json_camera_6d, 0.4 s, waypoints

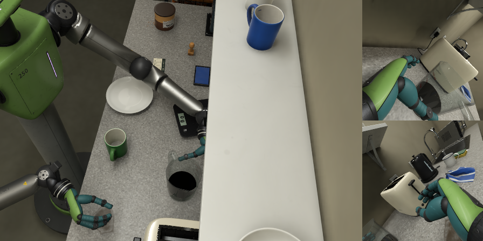R -224 278 996, 96 16 24, 3 78 -63, 17, tips 14 31 124, 21 63 125, 4 63 125, -12 64 122, -27 65 109. L 53 183 1143, -62 74 -26, -78 -55 29, 96, tips 15 28 114, 21 -121 115, 4 -122 116, -13 -122 112, -29 -118 91. Camera 2040, 6 -55 -83
{"right": {"position": [-0.224, 0.278, 0.996], "rotation": [0.282, -0.611, -0.740, 0.029, 0.776, -0.630], "gripper": 0.017, "thumb": [0.014, 0.031, 0.124], "index": [0.021, 0.063, 0.125], "middle": [0.004, 0.063, 0.125], "ring": [-0.012, 0.064, 0.122], "little": [-0.027, 0.065, 0.109]}, "left": {"position": [0.053, 0.183, 1.143], "rotation": [-0.075, -0.386, -0.920, -0.784, -0.547, 0.293], "gripper": 0.096, "thumb": [0.015, 0.028, 0.114], "index": [0.021, -0.121, 0.115], "middle": [0.004, -0.122, 0.116], "ring": [-0.013, -0.122, 0.112], "little": [-0.029, -0.118, 0.091]}}

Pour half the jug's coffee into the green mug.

{"right": {"position": [-0.224, 0.278, 0.996], "rotation": [0.282, -0.611, -0.740, 0.029, 0.776, -0.630], "gripper": 0.017, "thumb": [0.015, 0.031, 0.124], "index": [0.021, 0.063, 0.125], "middle": [0.004, 0.063, 0.125], "ring": [-0.012, 0.063, 0.122], "little": [-0.027, 0.066, 0.109]}, "left": {"position": [0.022, 0.201, 1.136], "rotation": [-0.094, -0.401, -0.911, -0.708, -0.616, 0.345], "gripper": 0.096, "thumb": [0.015, 0.028, 0.114], "index": [0.021, -0.121, 0.115], "middle": [0.004, -0.121, 0.116], "ring": [-0.013, -0.122, 0.112], "little": [-0.028, -0.118, 0.091]}}
